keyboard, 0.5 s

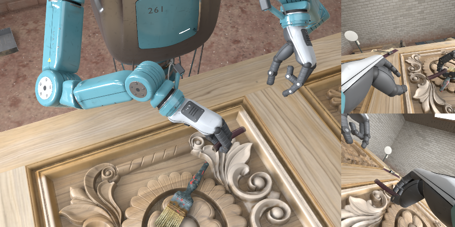R 111 673 428, 45 89 -10, 67 -41 -62, 9, tips 15 33 124, 21 57 125, 4 57 125. L 252 612 546, -41 85 -34, -63 0 78, 17, tips 15 -24 124, 15 -69 125, 6 -43 74. Camera 896, 0 80 60, 100 0 0

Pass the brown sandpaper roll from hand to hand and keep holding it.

esc
